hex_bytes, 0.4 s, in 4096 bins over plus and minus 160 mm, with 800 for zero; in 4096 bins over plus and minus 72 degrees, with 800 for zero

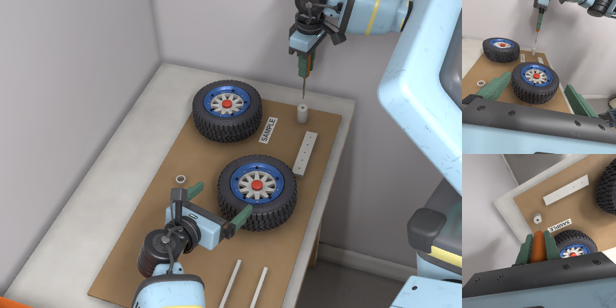R 152 889 1096, -1 100 -1, -53 -1 -84, 22. L -53 914 713, 52 28 81, 84 -1 -54, 110. Base. Camera 1078, -3 74 68, 100 4 0

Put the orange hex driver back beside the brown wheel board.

7F27C78AE802800814E2780080080080080080000F800800800
